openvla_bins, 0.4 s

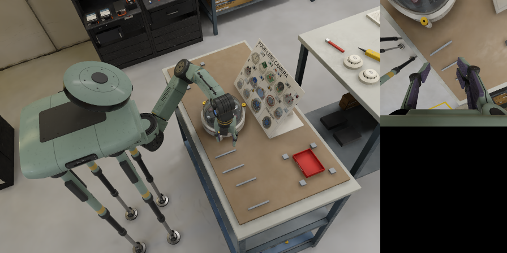R 161 58 1360, 14 58 80, 96 12 -25, 60. Base. Camera 1312, -14 -59 -80

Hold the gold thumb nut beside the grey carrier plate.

done
